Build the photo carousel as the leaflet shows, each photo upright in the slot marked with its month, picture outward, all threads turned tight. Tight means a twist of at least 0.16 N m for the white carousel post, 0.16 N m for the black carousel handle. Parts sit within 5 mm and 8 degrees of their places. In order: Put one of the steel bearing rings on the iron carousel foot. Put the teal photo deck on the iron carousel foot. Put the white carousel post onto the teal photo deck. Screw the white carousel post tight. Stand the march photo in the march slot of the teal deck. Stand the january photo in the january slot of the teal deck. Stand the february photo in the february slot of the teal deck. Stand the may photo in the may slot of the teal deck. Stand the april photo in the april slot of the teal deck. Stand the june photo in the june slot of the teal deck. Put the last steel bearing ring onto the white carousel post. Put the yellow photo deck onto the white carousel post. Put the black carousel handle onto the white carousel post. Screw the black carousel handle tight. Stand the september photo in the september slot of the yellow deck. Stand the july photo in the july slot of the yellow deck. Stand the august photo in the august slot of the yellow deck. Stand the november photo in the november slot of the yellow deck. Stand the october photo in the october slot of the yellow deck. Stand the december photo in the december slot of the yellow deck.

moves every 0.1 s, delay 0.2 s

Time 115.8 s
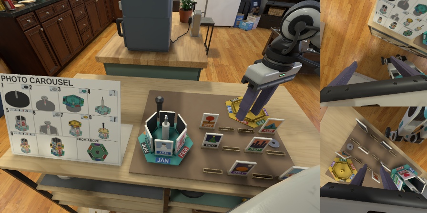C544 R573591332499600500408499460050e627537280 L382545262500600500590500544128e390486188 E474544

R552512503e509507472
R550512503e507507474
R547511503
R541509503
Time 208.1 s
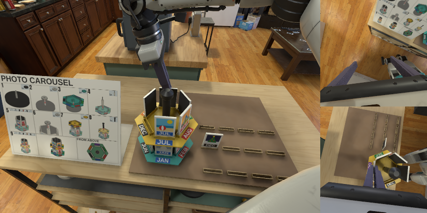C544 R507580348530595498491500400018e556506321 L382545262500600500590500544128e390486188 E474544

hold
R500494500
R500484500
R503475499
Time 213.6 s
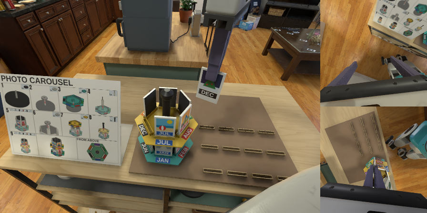C544 R524549328501600500440500420005e593501308 L382545262500600500590500544128e390486188 E474544

R454478497500516501500
R454481498501516501500
R459493498501514500500
R466507498500512500500
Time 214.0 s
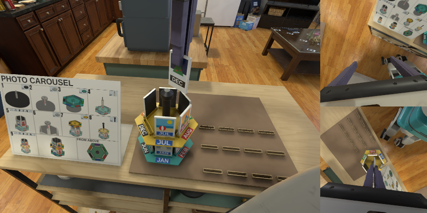C544 R503539327500600500422500438005e573491310 L382546262500600500590500544128e390486188 E474544

R475525499500511501500
R484540500500510501500e493507506
R492548500500509501500e500510507
R497550500500507501500
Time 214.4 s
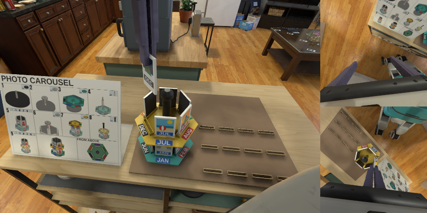C544 R492546326501600500413500451005e564491312 L382546262500600500590500544128e390486188 E474544

R500546500
R501541500500501500500
R500532500
R500522500
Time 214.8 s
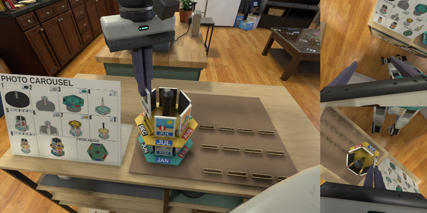C544 R490568326500600500409500458005e565498316 L382545262500600500590500544128e390486188 E474544

R500511500
hold
hold
hold
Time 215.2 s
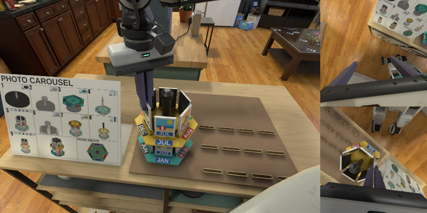C544 R490576326500600500409500459005e565500317 L382545262500600500590500544128e390486188 E474544

hold
R500503500
R500506500
R500507500
R500507500
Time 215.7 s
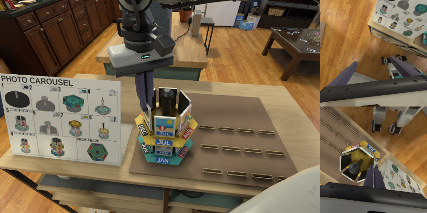C544 R490577326500600500409500459005e565501318 L382545262500600500590500544128e390486188 E474544

R500509500
R500509500
R500505500
R500501500
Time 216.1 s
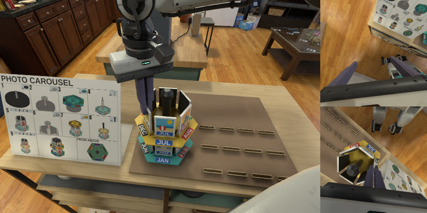C544 R490581326500600500409500459005e564502318 L382545262500600500590500544128e390486188 E474544

hold
R500500500
R500500500500500500513
hold
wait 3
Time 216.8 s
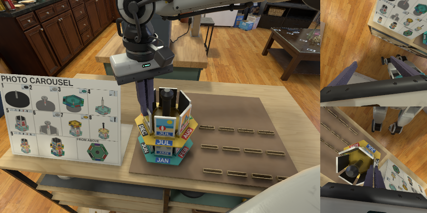C544 R491581326500600500409500459010e564502318 L382545262500600500590500544128e390486188 E474544

hold
R500498500
R500488500
R501476500501500500503e502488494
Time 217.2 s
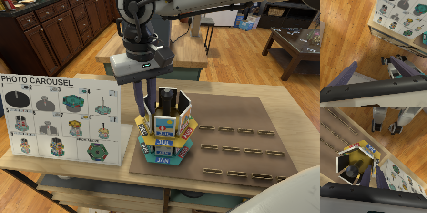C544 R491581326500600500409500459018e564502318 L382545262500600500590500544128e390486188 E474544

R506464500e507484491
R513457500500500500515e513485489
R526461501
R538470502499500500514
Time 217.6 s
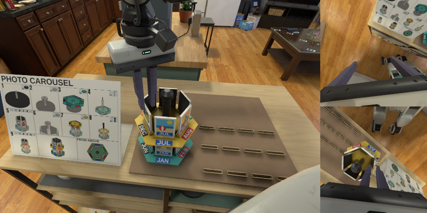C544 R493566326500600501409500459033e568496315 L382546262500600500590500544128e390486188 E474544

R547481502
R551490502500500499511
R552497502
R553501502e544517485
